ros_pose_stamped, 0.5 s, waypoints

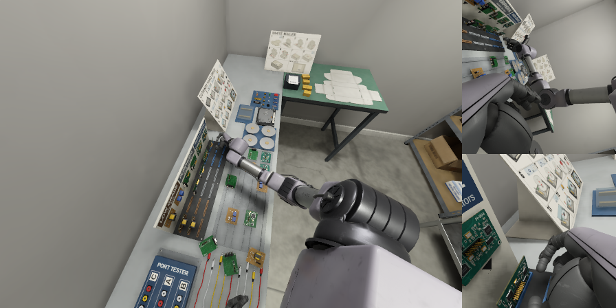R 578 -484 43, 63 35 -70, 40 -91 -9, 18, tips 16 23 108, 23 69 109, 5 43 74, -11 40 66, -27 37 60. L 66 54 235, -60 -77 22, -75 64 19, 96, tips 15 12 123, 26 -105 124, 5 -106 125, -16 -106 122, -40 -102 103. Base. Head -57 57. Camera 198 -58 805, 29 -46 -84, -84 -54 0
right_pose: {position: {x: 0.5782, y: -0.4842, z: 0.0425}, orientation: {x: -0.905, y: -0.173, z: -0.369, w: 0.121}}
right_gripper: {position: 0.0180}
right_thumb: {thumb_x: 0.0158, thumb_y: 0.0232, thumb_z: 0.1081}
right_index: {index_x: 0.0229, index_y: 0.0693, index_z: 0.1093}
right_middle: {middle_x: 0.0050, middle_y: 0.0432, middle_z: 0.0737}
right_ring: {ring_x: -0.0113, ring_y: 0.0404, ring_z: 0.0660}
right_little: {little_x: -0.0270, little_y: 0.0373, little_z: 0.0596}
left_pose: {position: {x: 0.0656, y: 0.0536, z: 0.2348}, orientation: {x: 0.327, y: -0.533, z: 0.272, w: 0.732}}
left_gripper: {position: 0.0960}
left_thumb: {thumb_x: 0.0151, thumb_y: 0.0120, thumb_z: 0.1231}
left_index: {index_x: 0.0259, index_y: -0.1054, index_z: 0.1244}
left_middle: {middle_x: 0.0050, middle_y: -0.1062, middle_z: 0.1253}
left_ring: {ring_x: -0.0161, ring_y: -0.1064, ring_z: 0.1217}
left_little: {little_x: -0.0397, little_y: -0.1020, little_z: 0.1032}
base: {forward: 0.0000, left: 0.0000, turn_left: 0.000}
head: {pan: -0.999, tilt: 0.999}

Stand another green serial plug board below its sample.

right_pose: {position: {x: 0.5143, y: -0.5198, z: 0.0531}, orientation: {x: -0.860, y: -0.479, z: -0.113, w: 0.133}}
right_gripper: {position: 0.0185}
right_thumb: {thumb_x: 0.0157, thumb_y: 0.0231, thumb_z: 0.1081}
right_index: {index_x: 0.0226, index_y: 0.0694, index_z: 0.1093}
right_middle: {middle_x: 0.0050, middle_y: 0.0436, middle_z: 0.0735}
right_ring: {ring_x: -0.0115, ring_y: 0.0406, ring_z: 0.0654}
right_little: {little_x: -0.0273, little_y: 0.0375, little_z: 0.0590}
left_pose: {position: {x: 0.0655, y: 0.0531, z: 0.2348}, orientation: {x: 0.327, y: -0.533, z: 0.272, w: 0.732}}
left_thumb: {thumb_x: 0.0150, thumb_y: 0.0119, thumb_z: 0.1231}
base: {forward: -0.0001, left: 0.0001, turn_left: 0.000}
